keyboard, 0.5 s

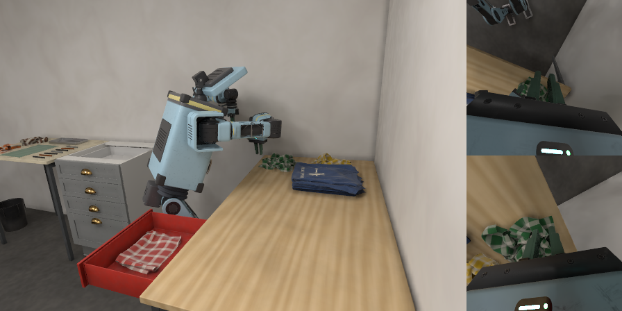R 141 522 1783, 7 99 10, -81 0 59, 20. L -20 363 1881, 1 100 0, 14 0 99, 15. Base. Camera 1448, -1 29 96, 100 5 0

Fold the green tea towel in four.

R> d7 f40 w28 q3 L> a9 w5 e2
